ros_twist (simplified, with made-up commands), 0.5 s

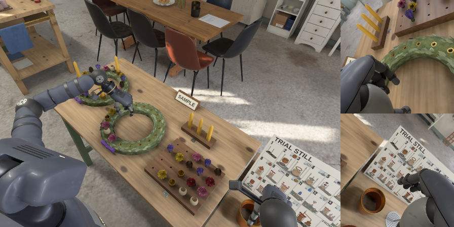R 469 -363 216, 0 0 -100, 100 0 0, 96, tips 15 -12 123, 21 106 124, 4 106 125, -13 107 122, -28 104 102. L 518 331 86, 0 0 -100, -48 88 0, 26, tips 15 -18 124, 15 -75 125, 6 -44 73, -10 -41 63, -22 -40 56. Base. Camera 104 -287 869, 53 42 -73, 65 -76 4

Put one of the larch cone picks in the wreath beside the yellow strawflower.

right_twist: {linear: {x: 0.000, y: 0.000, z: 0.000}, angular: {x: 0.00, y: 0.00, z: 0.00}}
right_gripper: {position: 0.096}
right_thumb: {thumb_x: 0.000, thumb_y: 0.000, thumb_z: 0.000}
right_index: {index_x: 0.000, index_y: 0.000, index_z: 0.000}
right_middle: {middle_x: 0.000, middle_y: 0.000, middle_z: 0.000}
right_ring: {ring_x: 0.000, ring_y: 0.000, ring_z: 0.000}
right_little: {little_x: 0.000, little_y: 0.000, little_z: 0.000}
left_twist: {linear: {x: 0.013, y: -0.234, z: 0.000}, angular: {x: 0.00, y: 0.00, z: 0.00}}
left_gripper: {position: 0.026}
left_thumb: {thumb_x: 0.000, thumb_y: 0.000, thumb_z: 0.000}
left_index: {index_x: 0.000, index_y: 0.000, index_z: 0.000}
left_middle: {middle_x: 0.000, middle_y: 0.001, middle_z: 0.002}
left_ring: {ring_x: 0.000, ring_y: 0.000, ring_z: 0.004}
left_little: {little_x: 0.001, little_y: 0.000, little_z: 0.008}
cmd_vel: {linear: {x: 0.000, y: 0.000}, angular: {z: 0.000}}
